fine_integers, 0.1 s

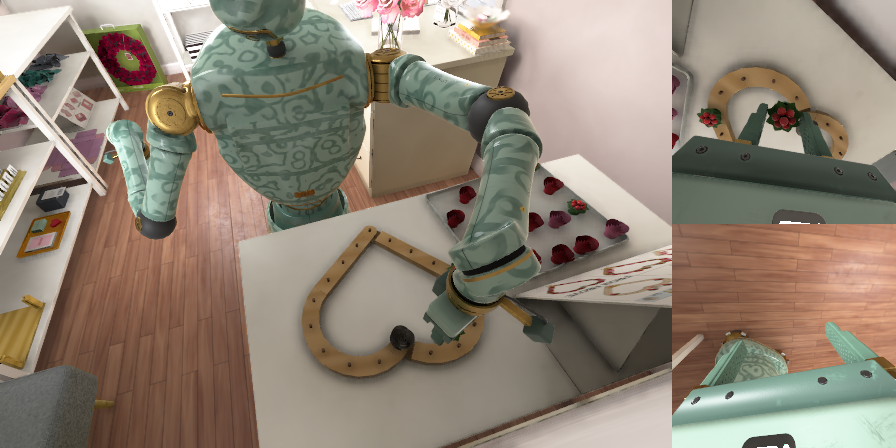R -88 -485 698, -18 -6 -98, -93 -32 19, 110. L 668 191 883, -2 0 -100, 42 -91 -1, 45. Base. Camera 833 1 1398, -63 8 -77, 20 98 -6
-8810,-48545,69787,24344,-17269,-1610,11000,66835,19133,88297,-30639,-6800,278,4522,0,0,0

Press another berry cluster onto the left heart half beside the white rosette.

-8826,-48540,69790,24346,-17272,-1606,11000,68491,17364,87634,-30578,-6889,112,3292,-4,1,-3
